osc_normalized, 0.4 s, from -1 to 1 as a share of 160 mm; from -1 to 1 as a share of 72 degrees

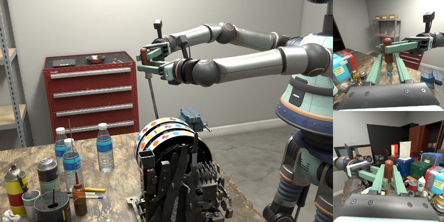R 727 49 1331, 54 84 1, 83 -54 -16, 22. L 722 50 1303, 48 -87 -7, -87 -48 10, 35. Camera 941 1044 1540, -25 -90 -35, -96 28 -2

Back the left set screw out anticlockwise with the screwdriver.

[0.003, 0.001, -0.004, 0.000, -0.005, 0.004, 1.00, 0.001, 0.000, 0.000, 0.000, 0.000, 0.000, 1.00]
